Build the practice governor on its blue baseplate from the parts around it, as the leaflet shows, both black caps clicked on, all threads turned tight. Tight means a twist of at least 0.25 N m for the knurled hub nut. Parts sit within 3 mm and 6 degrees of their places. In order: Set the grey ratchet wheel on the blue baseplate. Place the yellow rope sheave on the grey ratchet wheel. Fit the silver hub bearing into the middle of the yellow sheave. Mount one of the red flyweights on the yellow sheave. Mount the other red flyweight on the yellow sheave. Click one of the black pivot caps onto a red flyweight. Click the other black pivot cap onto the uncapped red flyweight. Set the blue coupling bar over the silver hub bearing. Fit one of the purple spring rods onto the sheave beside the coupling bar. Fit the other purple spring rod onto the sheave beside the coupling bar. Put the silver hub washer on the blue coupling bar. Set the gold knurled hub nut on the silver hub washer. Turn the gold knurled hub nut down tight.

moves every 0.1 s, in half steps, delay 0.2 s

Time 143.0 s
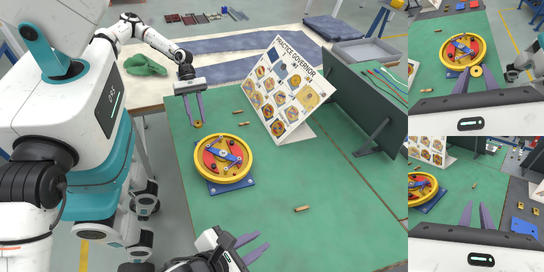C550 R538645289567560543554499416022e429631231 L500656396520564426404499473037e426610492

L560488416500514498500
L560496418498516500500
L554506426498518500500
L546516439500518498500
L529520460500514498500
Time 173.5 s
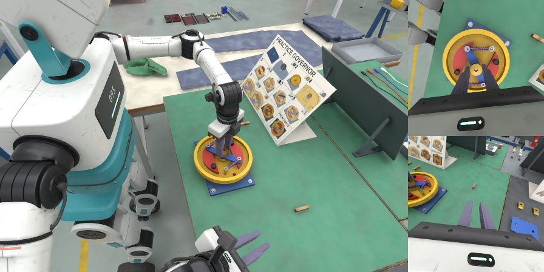C550 R538645289567560543555500416022e429631231 L520664371500600499579500562036e491597440

hold
L500500500500474500500
L500500500500430500500
L500500500500400500500
L500500500500392500500
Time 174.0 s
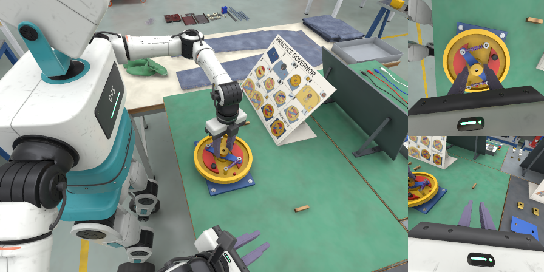C550 R538645289567560543555500416022e429631231 L520664371500600499569500572047e491597440

L500500500500392500500
L500500500500392500500
L500500500498390500500
L502500500498390500500
L502500500500390500500
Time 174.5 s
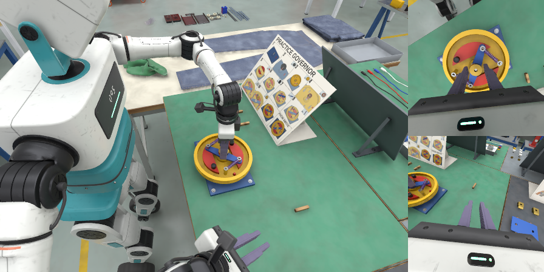C550 R538645289567560543555500416022e429631231 L520664371501600500483500599047e491598441

L500500500500392502500
L500500500498392500500
L500500500498390500500
L500500500500390500500
L500500500500392500500
